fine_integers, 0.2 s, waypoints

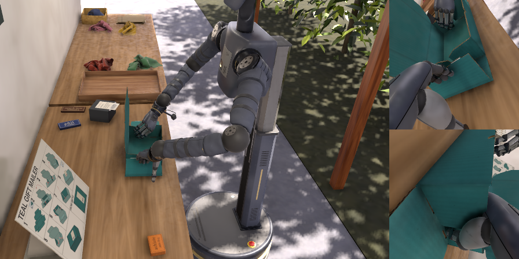R 497 -123 20, 70 -5 -71, 8 100 1, 0, tips 13 41 123, 20 55 125, 4 53 125, -13 51 122, -27 50 109. L 474 232 70, 15 -6 -99, -17 98 -8, 96, tips 15 12 123, 21 -106 124, 4 -107 125, -12 -107 122, -28 -104 102. Base. Camera 565 1479 1062, -18 -83 -53, -98 19 5
49734,-12317,1973,952,23554,-307,0,1327,4109,12339,2047,5451,12526,381,5265,12514,-1263,5091,12159,-2728,5038,10944,47426,23153,7019,-2648,29788,-1034,9600,1506,1191,12300,2131,-10619,12370,365,-10666,12470,-1248,-10677,12160,-2838,-10422,10173,0,0,0

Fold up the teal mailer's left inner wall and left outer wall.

49718,-12775,534,956,23575,-474,0,1673,5878,11655,2025,4468,12111,463,4843,12266,-1174,4856,12042,-2678,4976,10920,47591,23080,6904,-2641,29813,-1014,9586,1511,1136,12302,2173,-10654,12376,359,-10645,12473,-1256,-10692,12154,-2846,-10420,10174,3,0,0
